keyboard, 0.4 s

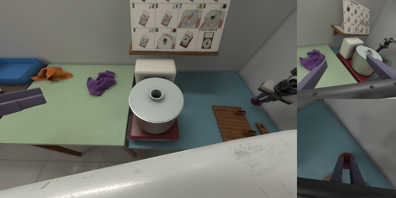R 653 516 353, 29 91 28, 70 0 -72, 18. L -330 251 189, 68 34 65, 73 -42 -54, 128. Base. Camera 596, 0 82 57, 100 0 0

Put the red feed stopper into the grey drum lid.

R> a106 r48 s13 q14 x17
